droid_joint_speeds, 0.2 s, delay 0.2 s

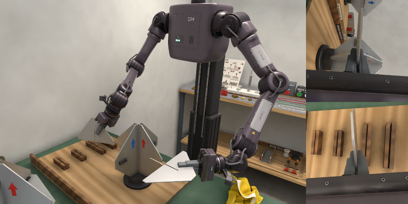R joints 29 15 -55 72 1 -86 -58, 552 -150 129, 30 -45 -84, -94 -29 -18, 3. L joints -8 43 -29 65 9 53 -51, 478 318 150, 83 -56 0, 1 0 100, 3. Torso joints 940. Base. Camera 1026 764 634, -63 -70 -33, -75 66 2

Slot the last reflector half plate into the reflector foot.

[-0.39, 0.19, 0.33, 0.50, 0.10, 0.57, -0.34, 1.00, -0.01, 0.01, 0.01, 0.02, 0.00, -0.01, 0.01, 1.00, -0.005, 0.000, 0.000, 0.00]
